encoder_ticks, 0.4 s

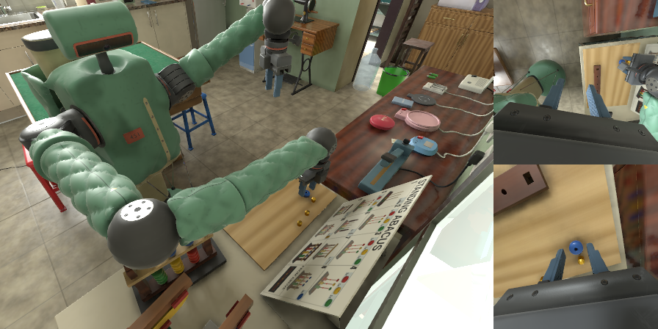R joints 100 9 -99 89 -80 83 -82, 743 192 41, 0 -1 -100, 32 95 -1, 41. L joints 142 61 -110 126 124 -97 122, 527 281 312, 0 0 -100, 86 -50 0, 44. Torso joints 451. Camera 876 -355 675, -41 58 -70, 81 58 0
3185,2150,927,3062,1134,2996,1113,41,3658,2745,796,3480,3456,941,3438,44,451

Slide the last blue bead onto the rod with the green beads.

3175,2150,920,3064,1123,2987,1116,41,3658,2745,797,3480,3456,941,3438,44,451
